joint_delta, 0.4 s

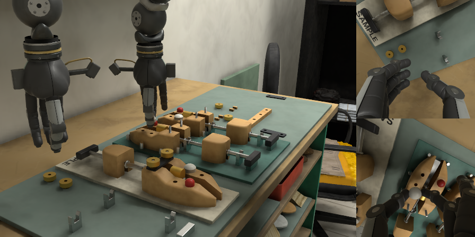R joints 102 -12 -128 62 -58 29 -132, 591 65 993, -1 0 -100, 49 -87 0, 19, tips 0 -20 145, 23 82 143, 0 17 146, -23 86 142. L joints 105 44 -118 81 -74 13 98, 597 353 1038, 0 0 -100, -88 47 0, 20, tips 0 19 145, 23 -18 147, 0 -18 147, -23 -18 147. Torso joints 846. Base. Camera 52 790 1320, 51 -79 -34, -84 -54 1

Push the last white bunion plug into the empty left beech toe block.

R481497505485497484478485t500508497i500495502m500487495r500501500 L499500500500501500499499t500500500i500500500m500500500r500500500 B500500500
